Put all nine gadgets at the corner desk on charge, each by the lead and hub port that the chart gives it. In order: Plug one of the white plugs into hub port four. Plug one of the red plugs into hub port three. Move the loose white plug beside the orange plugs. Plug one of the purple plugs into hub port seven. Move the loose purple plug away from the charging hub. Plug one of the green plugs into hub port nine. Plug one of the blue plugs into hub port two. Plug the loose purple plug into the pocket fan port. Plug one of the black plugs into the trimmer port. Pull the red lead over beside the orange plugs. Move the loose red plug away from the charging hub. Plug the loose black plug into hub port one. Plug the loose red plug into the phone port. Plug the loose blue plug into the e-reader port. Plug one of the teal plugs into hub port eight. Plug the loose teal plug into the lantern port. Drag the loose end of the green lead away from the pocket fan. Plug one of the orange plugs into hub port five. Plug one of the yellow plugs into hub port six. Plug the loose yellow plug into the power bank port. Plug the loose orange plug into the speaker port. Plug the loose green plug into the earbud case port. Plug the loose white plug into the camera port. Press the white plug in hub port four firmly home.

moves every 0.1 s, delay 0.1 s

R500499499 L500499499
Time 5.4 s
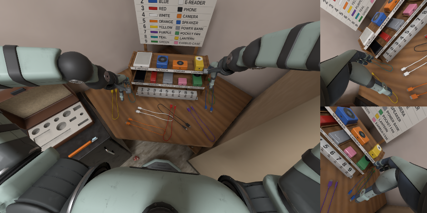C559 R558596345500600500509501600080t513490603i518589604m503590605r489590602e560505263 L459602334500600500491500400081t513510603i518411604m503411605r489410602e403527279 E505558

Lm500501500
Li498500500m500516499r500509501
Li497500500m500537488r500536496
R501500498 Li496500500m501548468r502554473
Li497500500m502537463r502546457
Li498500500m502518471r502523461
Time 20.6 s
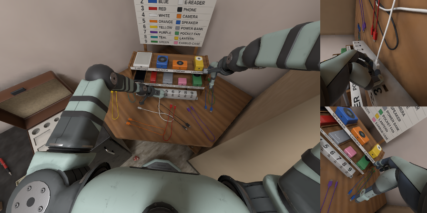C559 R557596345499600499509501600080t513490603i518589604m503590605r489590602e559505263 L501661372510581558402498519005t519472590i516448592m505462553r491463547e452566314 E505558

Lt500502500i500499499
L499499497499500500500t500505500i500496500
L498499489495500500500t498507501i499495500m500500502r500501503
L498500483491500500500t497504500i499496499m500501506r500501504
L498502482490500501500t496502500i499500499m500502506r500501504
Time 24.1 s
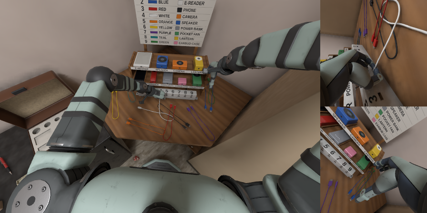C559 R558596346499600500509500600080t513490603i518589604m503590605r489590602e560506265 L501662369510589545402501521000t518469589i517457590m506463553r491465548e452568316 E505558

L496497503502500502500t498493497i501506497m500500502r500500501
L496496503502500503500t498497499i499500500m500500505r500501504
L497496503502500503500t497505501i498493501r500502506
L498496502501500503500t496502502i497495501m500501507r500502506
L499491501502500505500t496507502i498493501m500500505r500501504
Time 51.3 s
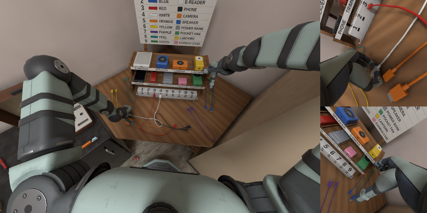C559 R558596345500600499509501600080t513490603i518589604m503590605r489590602e560505263 L447669337487599503476500403004t515474590i516452592m505463554r491464548e423554308 E505558

Lt500498500i500502499
Lt500499500i500501500
Lt500501500i500499500
hold
L500500499t500501500i500499500
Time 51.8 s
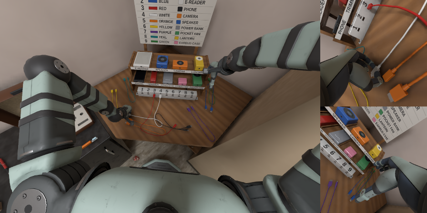C559 R558596345500600499509501600080t513490603i518589604m503590605r489590602e560505263 L447669337487599503476500403005t515474591i515451592m505463554r491464548e423554308 E505558

Lt500502500i500498500
Lt500506500i500494499
Lt499507500i499492499m500501504r500501503
Lt499504500m500500505r500501504
Lt499500500m500500505r500501505
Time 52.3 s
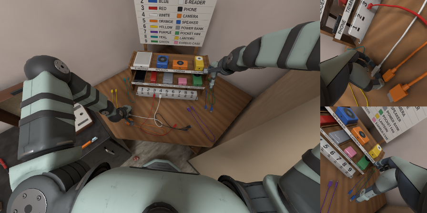C559 R558596345499600499509501600080t513490603i518589604m503590605r489590602e560505263 L447669337487599503476500403013t515480591i515446591m505463555r491464549e423554308 E505558

Lt500498500m500500505r500501504
Lr500501503
hold
hold
L501496499
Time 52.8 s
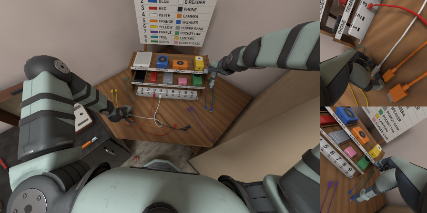C559 R558596345499600499509501600080t513490603i518589604m503590605r489590602e560505263 L447669337487599503476500403014t514479591i514442591m505463562r491466555e423554308 E505558

L501492499
L500486499e497489496
L500481498e494484493
L500474499
L500469499
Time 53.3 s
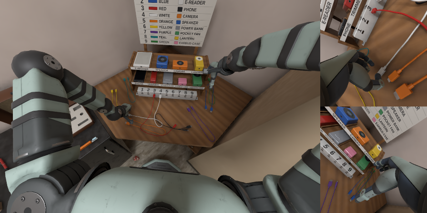C559 R558596345499600499509501600080t513490603i518589604m503590605r489590602e560505263 L447663336487599503476500403014t514479591i514442591m505463562r491466555e422549306 E505558

L500472499
hold
L500497499
hold
hold
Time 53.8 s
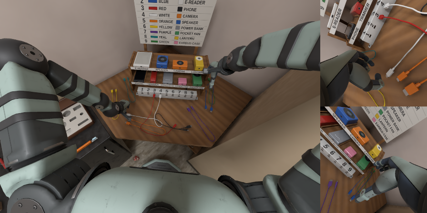C559 R558596345499600499509501600080t513490603i518589604m503590605r489590602e560505263 L447654337487599503476500403014t514479591i514442591m505463562r491466555e421541302 E505558

L501499499
L503497498i500499500
L515489499501505503500
L530481500502510505500
L545480500503514507500
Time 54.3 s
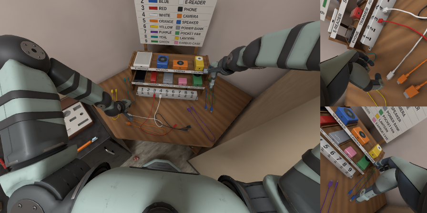C559 R558596345500600499509501600080t513490603i518589604m503590605r489590602e560505263 L451652337484599505472500404014t514479591i514441591m505463562r491466555e424539302 E505558

L555483501503515508500t500501500
L560490502503516508500e557495505
L560496503504515508500e555503504
L560501502505515507500e555508502
L559502503505516507500
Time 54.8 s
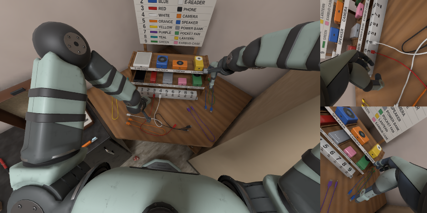C559 R557596345499600499509501600080t513490603i518589604m503590605r489590602e559505263 L480646338474595516447500415015t514480591i514441591m505463562r491466555e450534304 E505558

L560502503505516507500
L561502503506516506500e538516497
L561502503506516505500e526522502
L560503504506516505500e514529508
L559504505507516505500e510536510
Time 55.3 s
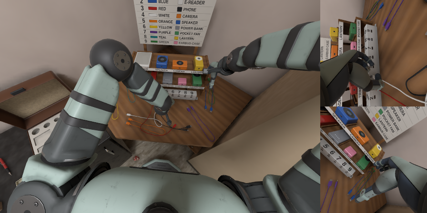C559 R557596345499600499509501600080t513490603i518589604m503590605r489590602e559505263 L513647341471590533425500434015t514480591i514441591m505463562r491466555e472541303 E505558

L558506505507516504500e510542510
L557512506507516504500e511546507
L554518508507514503500e514552504
L543521509505509502500e513549499
L530518509e511540497
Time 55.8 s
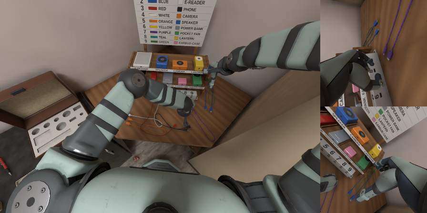C559 R557596345499600499509501600080t513490603i518589604m503590605r489590602e559505263 L542654345474583550410499455015t514480591i514441591m505463562r491466555e479564307 E505558

L516511506e507524497
hold
hold
hold
hold
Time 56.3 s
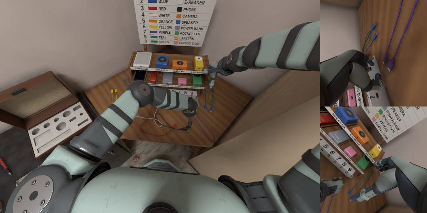C559 R557596345499600499509501600080t513490603i518589604m503590605r489590602e559505263 L548658348475582551410499457015t514480591i514441591m505463562r491466555e482575305 E505558

hold
hold
L498499499
hold
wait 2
L501510495501500499500e498515500
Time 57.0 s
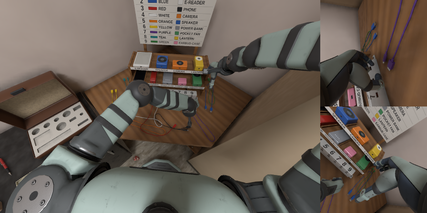C559 R557596345499600499509501600080t513490603i518589604m503590605r489590602e559505263 L548658348475582551410499457015t514480591i514441591m505463562r491466555e482574306 E505558

L503521491e497528499
L502523492500499499500e497529498
L500516497e500518497
L498510498e500511498
L498506498e496510500
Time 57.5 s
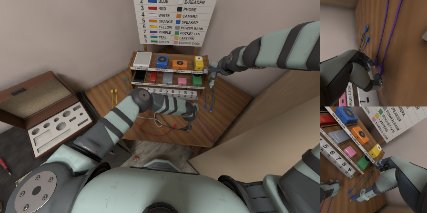C559 R557596345499600499509501600080t513490603i518589604m503590605r489590602e559505263 L549666345475582551410500456015t514480591i514441591m505463562r491466555e481584305 E505558

L496502498e493507502
L493500497e492503503
L492499495e493501503
L492500496
L495502497
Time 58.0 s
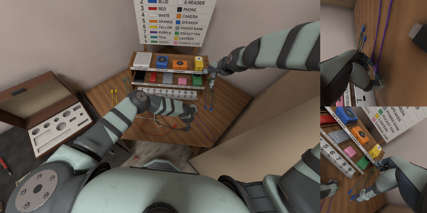C559 R557597345499600499509501600080t513490603i518589604m503590605r489590602e559505263 L547668344475582552410500456015t514480591i514441591m505463562r491466555e478587306 E505558

L498503499t500498500
Lt501495500
hold
hold
Lt500498500
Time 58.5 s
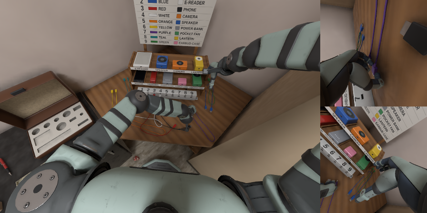C559 R557597345499600499509501600080t513490603i518589604m503590605r489590602e559505263 L546669344475582552410500456012t514477591i514441591m505463562r491466555e477587306 E505558

hold
Lt500499500
Lt500499500
Lt500498500
hold
hold
Lt500499500
Lt500499500
hold
Lt500499500
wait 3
Lt500502499i500502499
Lt500500499i500504499m500500498r500500498
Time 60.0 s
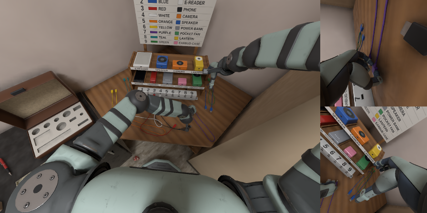C559 R557597345499600499509501600080t513490603i518589604m503590605r489590602e559505263 L546669344475582552410500456007t515472591i514441591m505463562r491466555e477587306 E505558

Lm500500497
Lt500499499r500500497
Lt500501501i500501501m500500502r500500502
Lt500499501i500504501
hold
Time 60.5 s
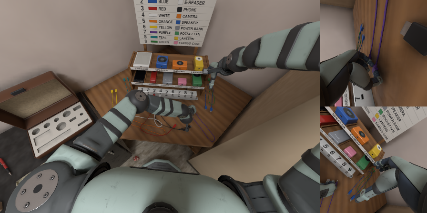C559 R557597345499600499509501600080t513490603i518589604m503590605r489590602e559505263 L546669344475582552410500456006t515472590i514445591m505463561r491466554e477587306 E505558

Lt500498500i500501500
Lt500501499i500501499
Lt501498498i501503498m500500498r500500498
Li501504498m500500497
Lt500497499r500500497
Li500503499m500500497
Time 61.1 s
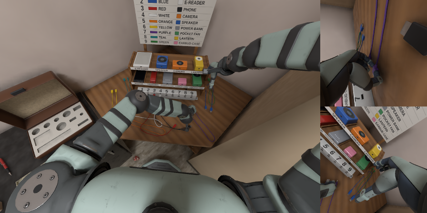C559 R557597345499600499509501600080t513490603i518589604m503590605r489590602e559505263 L546669344475582552410500456005t515472590i515447591m505463560r491466554e477587306 E505558

Lm500500497r500500498
Lr500500498
L499498499t501496498i501504499m500500497r500500498
L499493499t501491495i502509496r500499498
L499487499t502485492i503514493r500499498
L499478499m500499498r500499498
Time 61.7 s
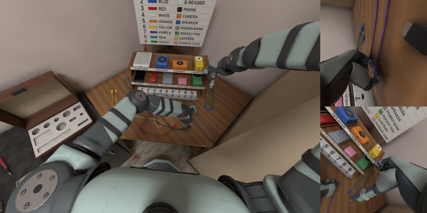C559 R557597345499600499509501600080t513490603i518589604m503590605r489590602e559505263 L546668344475582552410500456004t515472590i515447591m505463556r491466550e477587306 E505558

L498472500500501500500t502485492i501514492r500499498
L494475502500507500500i499514492m500499498r500499498
L490484504500513500500
L486489507500519500500t503485492r500499499e470481512
L485489508500522500500
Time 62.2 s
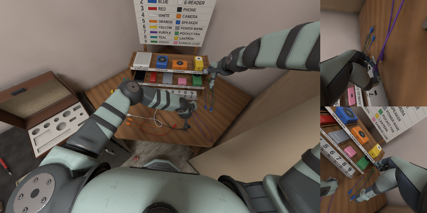C559 R557597345499600499509501600080t513490603i518589604m503590605r489590602e559505263 L544658345480582554406500465005t515472590i515448592m505462553r491464548e471577310 E505558

L483490509500523500500
L483493510500522500500
L485497510500518499500
L487499509499514499500
L492499505
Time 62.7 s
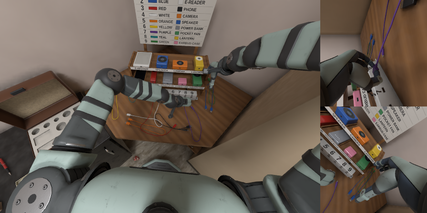C559 R557596345499600499509501600080t513490603i518589604m503590605r489590602e559505263 L538654351502582558400500503005t515472590i515448592m505462553r491464547e457569314 E505558

L497499502500502500500
hold
hold
hold
hold
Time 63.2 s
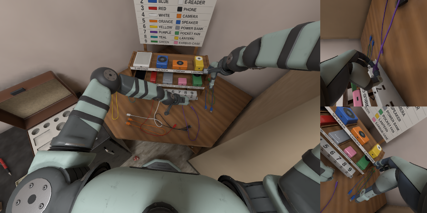C559 R557596345499600499509501600080t513490603i518589604m503590605r489590602e559505262 L536654352506582557400501509005t515472590i515448592m505462553r491464547e455568314 E505558

L495507507500502501500
L491514515500504503500
L490517520500505504500
L491515519500505503500
L494509514
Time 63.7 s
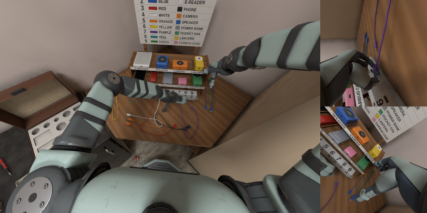C559 R557596345499600499509501600080t513490603i518589604m503590605r489590602e559505262 L533659359506582557401497515005t515472590i515448592m505462553r491464547e456572314 E505558

L498502509
L500499504500500500500
hold
hold
hold
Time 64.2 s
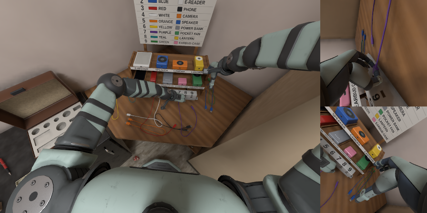C559 R557596345499600499509501600080t513490603i518589604m503590605r489590602e559505262 L532661362506582556401496516005t515472590i515448592m505462553r491464547e457574313 E505558

L499499499
L499499500t502479486i504520486
L499498501500501499500t503477484i505522484
L499498502t503476483i505523483
L499499502500500499500
L500499501
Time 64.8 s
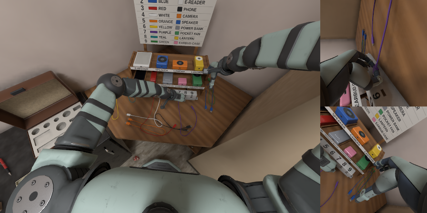C559 R557596345499600499509501600080t513490603i518589604m503590605r489590602e559505262 L532661363507582556402497517004t515472591i515448592m505462553r491464547e457575313 E505558

L501499501
L501499502500501500500
L500499502500502500500
L499499502
hold
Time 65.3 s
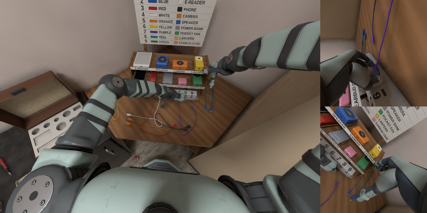C559 R557596345499600499509501600080t513490603i518589604m503590605r489590602e559505263 L532661364508583556402497519004t516472591i515448592m505462553r491464547e457575314 E505558

hold
L499499503
L499499504501499500500e501505500
L499499505e502505500
L499499508501499501500e502505499
L500499509500500501500
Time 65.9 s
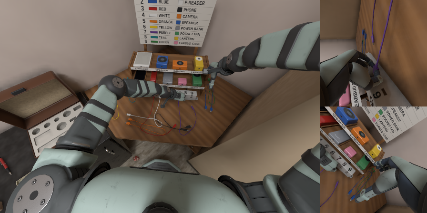C559 R557596345499600500509501600080t513490603i518589604m503590605r489590602e560505263 L532661365508582556402497519004t517472590i515448592m505462553r491464547e458576314 E505558

L500499510
L499498511501500500500
L499499512501500500500
hold
hold
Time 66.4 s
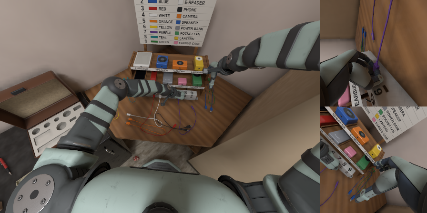C559 R557596345499600499509501600080t513490603i518589604m503590605r489590602e559505263 L533661368508583556402496520004t518471590i515448592m505462553r491464547e459578313 E505558

hold
hold
L499499503501500500500t500481488i504519488
L498498503501500502500t499493497i501507497
L498497502502500505500t500501500i500500501
L499493500502500507500i500499500
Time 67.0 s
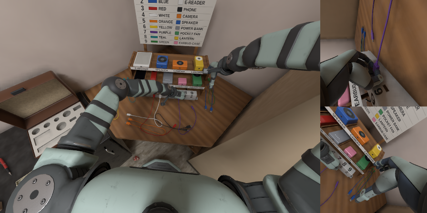C559 R557596345499600499509501600080t513490603i518589604m503590605r489590602e559505263 L533661368507583556402494520004t518472591i515448592m505462553r491464547e459577313 E505558

L499486497502499506500t500502500i500499500
L499476489500499501500i500499499
L499470483499500496500t499504500i500497500m500501502r500501502
L499478488t497506501i499495500m500501505r500502505
Lt497505500i499496500m500502506r500502506
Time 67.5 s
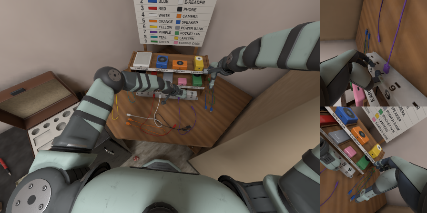C559 R557596345499600499509501600080t513490603i518589604m503590605r489590602e559505262 L533651364504582557402491519008t518475590i515445592m505463554r491464548e458567313 E505558

Lm500501506r500501505
Lm500500505r500501504
L500499499500500499500t499501500
hold
L500499498
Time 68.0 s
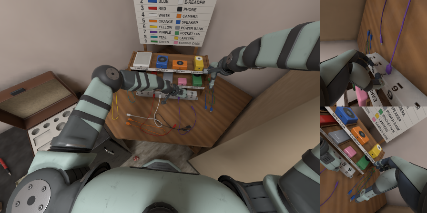C559 R557596345499600499509501600080t513490603i518589604m503590605r489590602e559505262 L533650364505582557402492519014t515479591i514442592m505464562r491466555e457566313 E505558

L504499497501500499500e501505500
L513499496501499498500e505510500
L522498494502497496500e507516500
Re500501503 L530497492502495495500e509521499
L533496491502493494500e512526498
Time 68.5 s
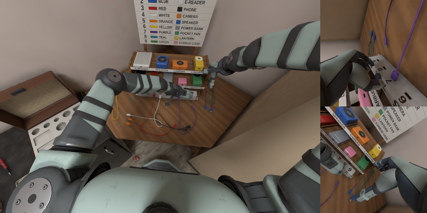C559 R557596345499600499509501600080t513490603i518589604m503590605r489590602e559505262 L540650362506581559401496516014t514479591i514442592m505463562r491466555e458569313 E505558

L534494490502491493500e511528496
L531494490501489494500e512531494
L525494491499487495500e513531493
L519497492497487496500e512532491
L512499493496487498500e512530490
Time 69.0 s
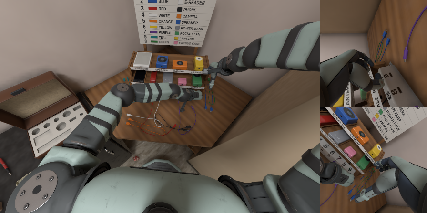C559 R557596345499600499509501600080t513490603i518589604m503590605r489590602e559505263 L555648358503581559400506497014t514479591i514442592m505463562r491466555e464584311 E505558

L505502493495487500500e511527489
L499504493494488501500e510524490
L496506493493490502500e508521490
L495506495494492502500e507517491
L495505495495494502500e505511493
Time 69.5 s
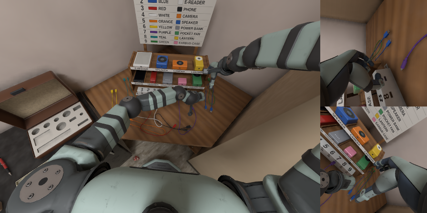C559 R557596345499600499509501600080t513490603i518589604m503590605r489590602e559505263 L556651354490587549403502476014t514479591i514442592m505463562r491466555e469598306 E505558

L496503496e503505497
L498501498499499500500e502502499
hold
hold
hold
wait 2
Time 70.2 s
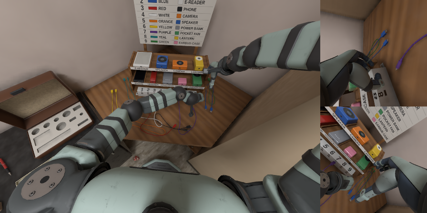C559 R557596345499600499509501600080t513490603i518589604m503590605r489590602e559505263 L555653353487588545404500472014t514479591i514442592m505463562r491466555e470601304 E505558

hold
L498498499
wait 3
L499511495500497500500t500499500i500501500
L500524492500495500500t500496499i501504499m500500499r500500499
L500530491500494500500t500499500i500502500m500500501r500500501
